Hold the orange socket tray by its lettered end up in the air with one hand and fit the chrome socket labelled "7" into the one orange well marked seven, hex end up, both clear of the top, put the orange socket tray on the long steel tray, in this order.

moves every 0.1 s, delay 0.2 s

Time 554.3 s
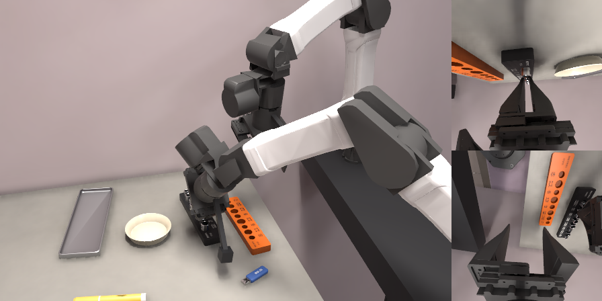C527 R521618453494599516407500464066 L482639445473567569405495468010

L499494503501500501500
L499485503
L499480503
L499474502501500502500
L497466499
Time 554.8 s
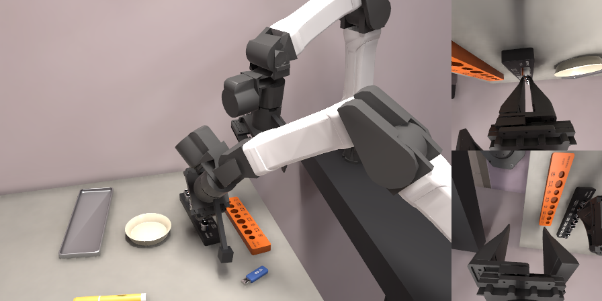C527 R521618453494599516407500464066 L482638445473567569405495468010

R501501497 L496459493
R499503493 L499458484501500502500
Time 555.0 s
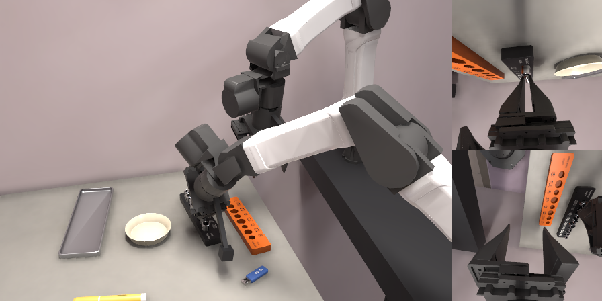C527 R521618453494599516407500464066 L482636444473567569406496468010

R496505488499500500500 L502461473500498500500
R495509481498499500500 L503466461499493499500
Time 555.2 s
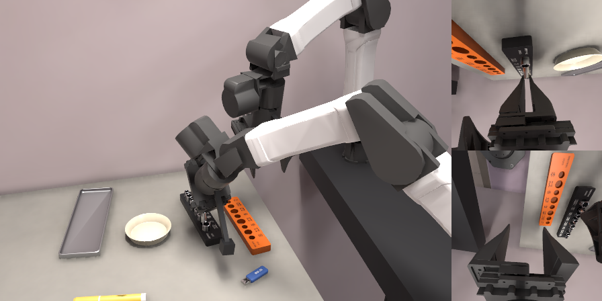C527 R521618453494599516407500464066 L483632443473567569405495468010

R494512475 L504472453496488497500
R493516471498498501500 L506476449495484495500
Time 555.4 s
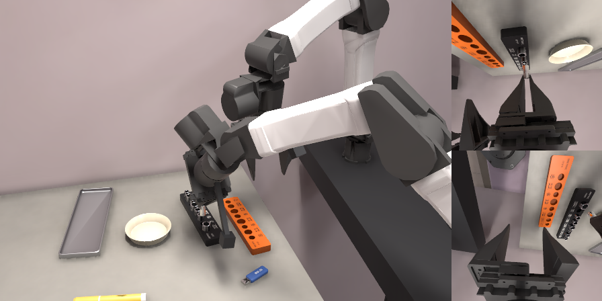C527 R520619451494599516407501464066 L482626439472567569406495466010

R493517470498498501500 L508477448494482494500
R493518469 L510476446494481494500
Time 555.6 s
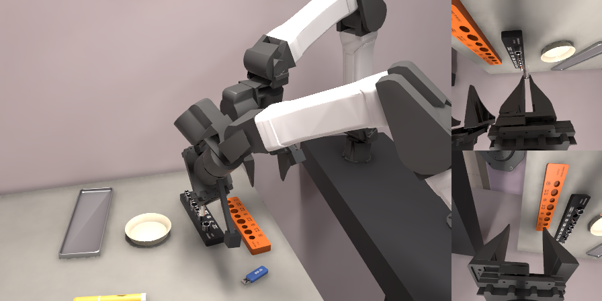C527 R520621447494599515407500463066 L483621431468569565409495460010

R493518468498499500500 L509475446494480495500
R492519467498498500500 L508474445494480496500
